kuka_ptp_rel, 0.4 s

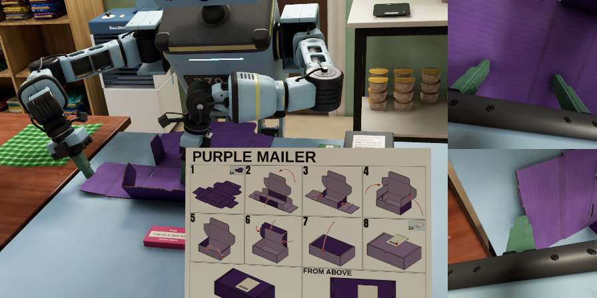R joints 118 57 -82 93 103 -79 -145, 564 -285 18, 1 37 -93, 2 93 37, 0. L joints 121 19 -84 95 89 -80 -15, 518 -7 17, 0 -25 -97, -100 1 0, 101. Torso joints 251. Base. Camera 1637 422 695, -85 -25 -47, -23 97 -10

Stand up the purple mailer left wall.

R: PTP_REL {A1 -3.74, A2 1.88, A3 3.60, A4 -2.22, A5 10.27, A6 4.23, A7 -6.54}
L: PTP_REL {A1 -0.08, A2 0.00, A3 -0.03, A4 -0.08, A5 -0.02, A6 0.05, A7 -0.08}
